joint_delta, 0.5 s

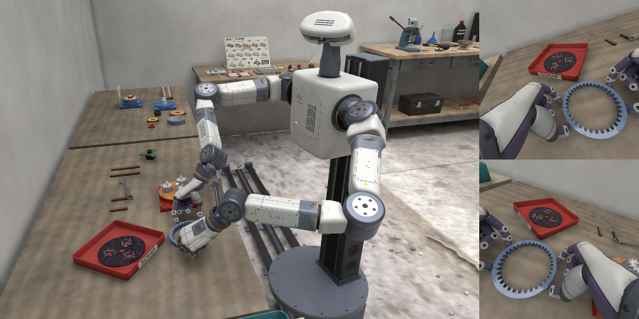R joints 88 14 -111 91 -137 58 -59, 602 56 14, 6 37 -93, 97 -26 -4, 25, tips 16 16 124, 21 78 125, 6 34 76, -9 33 67, -19 34 60. L joints 52 48 -58 91 63 -52 40, 626 196 15, -7 -37 -93, -100 9 4, 24, tips 15 -17 124, 21 -77 125, 6 -34 76, -9 -33 67, -20 -35 60. Torso joints 611. Base. Camera 835 1022 705, -36 -83 -44, -92 40 -1

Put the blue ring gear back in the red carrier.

R496481503481505501498497t498503502m500500500r500500500l501500500 L499491498504486496515500t500500500i500500500m500500500r500500500l501500500
